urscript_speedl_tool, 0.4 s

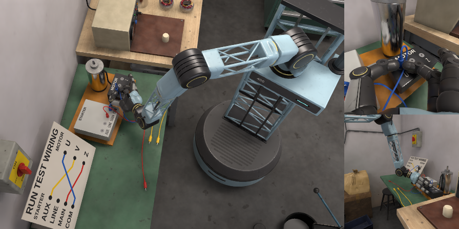R -178 1595 911, -59 35 73, 78 -1 63, 6, tips 0 -17 159, 30 94 177, 0 12 161, -30 95 176. Base. Camera 1690, 6 90 44, 100 -6 0

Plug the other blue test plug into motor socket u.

speedl(in_tool([-0.008, 0.002, 0.003, 0.00, 0.00, 0.00]), a=5)
rq_move(255)
set_thumb([0.000, 0.000, 0.000])
set_index([0.000, 0.000, 0.000])
set_middle([0.000, 0.000, 0.000])
set_ring([0.000, 0.000, 0.000])
set_base([0.000, 0.000, 0.000])
